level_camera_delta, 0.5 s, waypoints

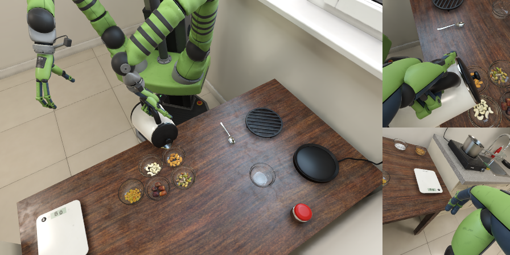R -525 610 594, 0 100 0, -27 0 -96, 118, tips 15 -28 141, 23 110 144, 6 110 144. L -211 714 511, -24 83 -50, -74 -49 -46, 0, tips 73 -112 92, 22 -36 58, 5 -37 56. Camera 915, -3 83 56, 100 4 0

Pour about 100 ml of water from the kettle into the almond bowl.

R500500500500500500500 L506496494514502508500t500500500i501497499m500497497
